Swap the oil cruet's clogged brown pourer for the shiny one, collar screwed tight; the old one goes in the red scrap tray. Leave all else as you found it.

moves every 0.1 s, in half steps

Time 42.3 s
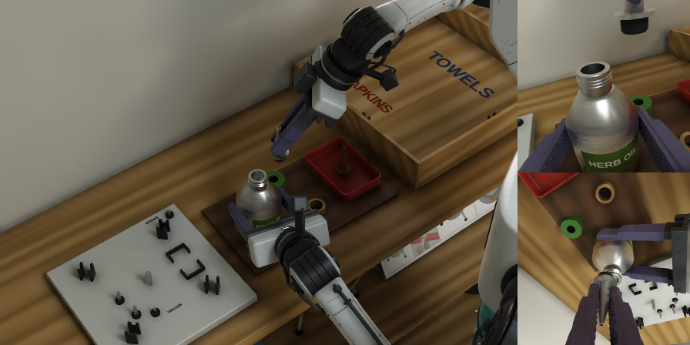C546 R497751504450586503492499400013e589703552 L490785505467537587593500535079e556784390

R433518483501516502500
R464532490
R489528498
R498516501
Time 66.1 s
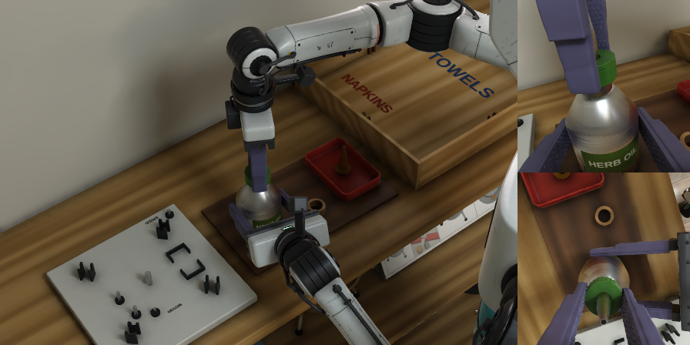C546 R491766502500600500509500400043e562705527 L490785505467537587594500535079e556783390

R500500500500592500500
R500500500500612500500
R500500500498616501500
R500500500500616500500
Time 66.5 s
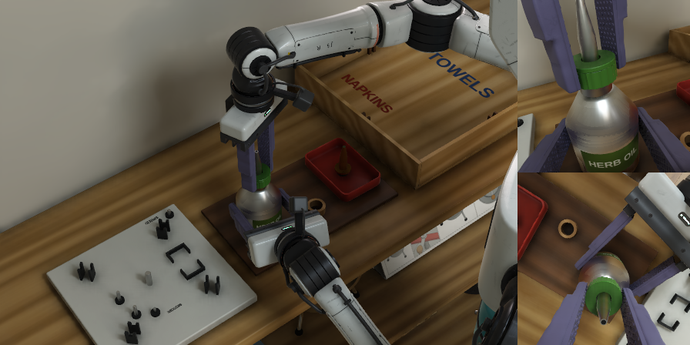C546 R491766502500600500437500422043e562705527 L490785505467537587594500535079e556783390

R500500500500616500500
R500500500501616502500
R500500500501616502500
R500500500500616500500
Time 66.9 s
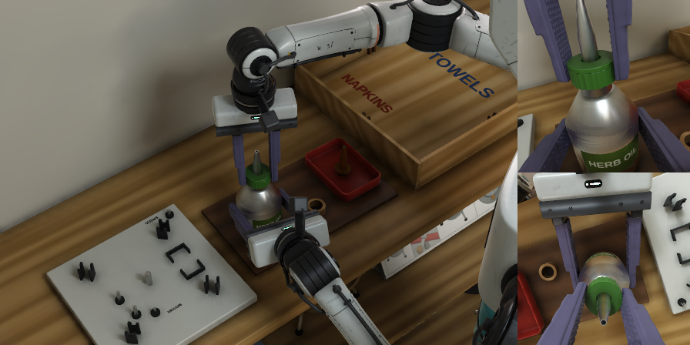C546 R491766502500600500400500498043e562705527 L490785505467537587594500535079e556783390

R500500500500616500500
R500500500501616502500
R500500500501616502500e501508502
R500500500500616500500
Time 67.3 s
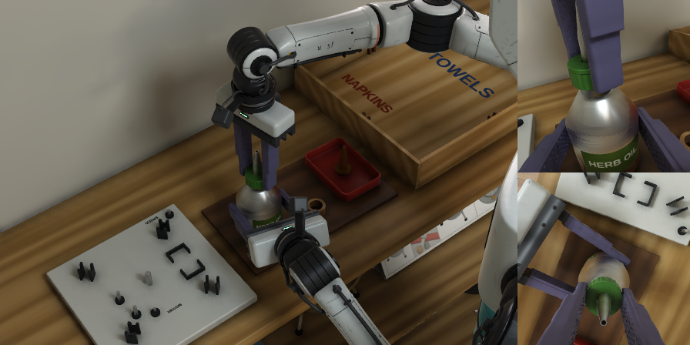C546 R491767502500600500435500576043e562706527 L490785505467537587594500535079e556784390

R498500501500616500500
R500500500501616502500
R500500500501618502500
R500500500500618500500
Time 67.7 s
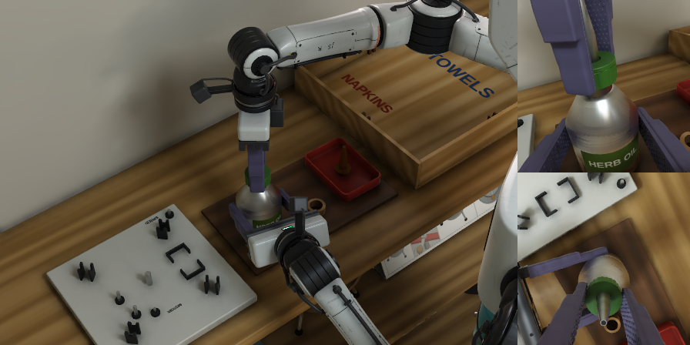C546 R491767502500600500516500599043e562707527 L490785505467537587594500535079e556785390

R500500500502616499500
R500500500502616499500
R500500500500616500500
R501500502500616500500
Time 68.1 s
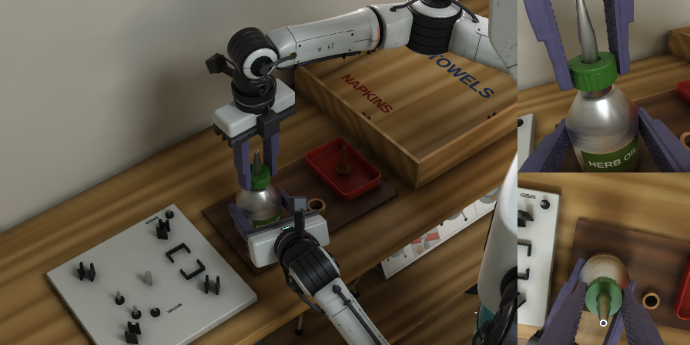C546 R491767502500600500586501551043e562707527 L490785505467537587594500535079e556785390

R500500500500616500500
R500500500500616500500
R500500500500616500500
R500500500500616500500
